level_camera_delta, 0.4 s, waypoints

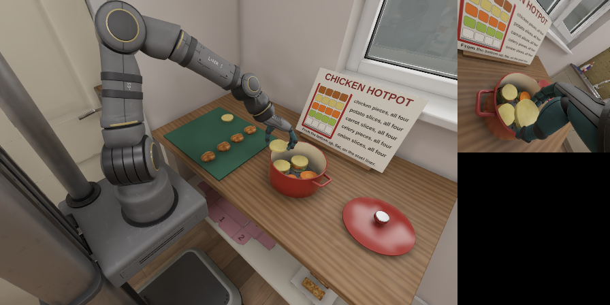R 138 478 565, 0 100 0, 96 0 -27, 52, tips 12 6 105, 18 71 106, 3 70 105. Base. Camera 625, -3 67 74, 100 4 0

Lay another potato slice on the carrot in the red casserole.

R552522464500505500486t500506500i500496500m500497500 B500500500
